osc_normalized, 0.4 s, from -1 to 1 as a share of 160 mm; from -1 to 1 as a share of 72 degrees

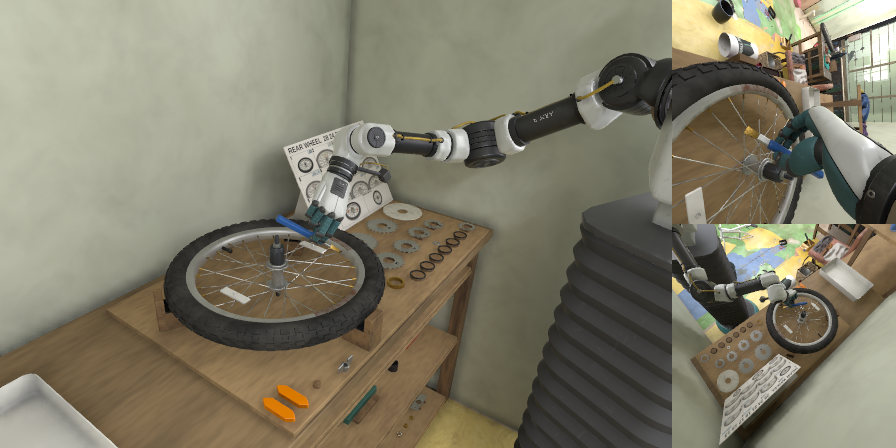R 491 -503 976, 40 -27 -88, 42 90 -9, 8, tips 16 35 124, 23 58 125, 6 58 125, -10 43 56, -22 42 51. Base. Camera 918 328 1477, -44 -77 -45, -88 48 4

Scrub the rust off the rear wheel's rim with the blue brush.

[0.021, 0.165, 0.053, 0.020, -0.012, 0.222, 1.00, 0.000, 0.000, 0.000, 0.000, 0.000, 0.000, 0.000, 0.000, 0.000, 0.000, 0.000, 0.000, 0.000, 0.000, 0.000, 0.000, 0.000, 0.000]
